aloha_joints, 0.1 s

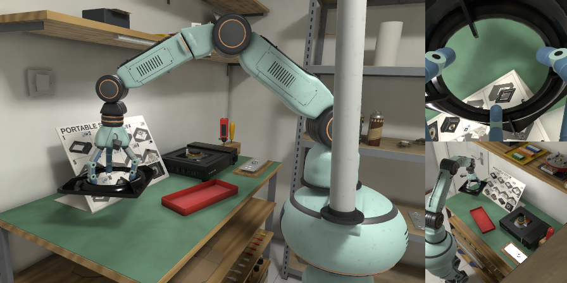R joints -30 43 75 -4 56 6, 538 305 153, 5 1 -100, 90 43 5, 100, tips 0 -58 146, 50 29 148, -50 29 148. Torso joints 314. Base. Camera -96 871 443, 46 -86 -22, -88 -48 4
[-0.519, 0.743, 1.300, -0.065, 0.974, 0.111, 0.71, 0.000, -0.058, 0.146, 0.050, 0.029, 0.148, -0.050, 0.029, 0.148, 0.314, 0.000, 0.000, 0.000]

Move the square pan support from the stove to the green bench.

[-0.518, 0.741, 1.302, -0.064, 0.974, 0.110, 1.00, 0.000, -0.093, 0.137, 0.092, 0.055, 0.128, -0.093, 0.053, 0.129, 0.314, 0.000, 0.012, 0.000]
